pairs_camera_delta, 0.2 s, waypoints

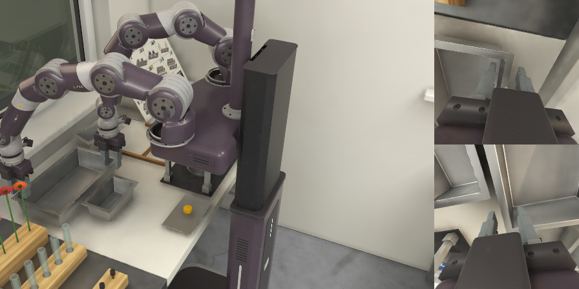R -367 64 1691, -3 83 56, -92 -24 31, 38. L -626 149 1542, -4 83 55, -92 -25 31, 38. Base. Camera 1861, 4 -83 -55

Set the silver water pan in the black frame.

R: position x=+1 y=+0 z=+0 rotation rx=-0.4 ry=-0.3 rz=-0.5 grip=-31 | L: position x=+0 y=+0 z=+0 rotation rx=-0.1 ry=-0.6 rz=+0.0 grip=-31 | base forward=+0 left=+0 turn_left=+0.0
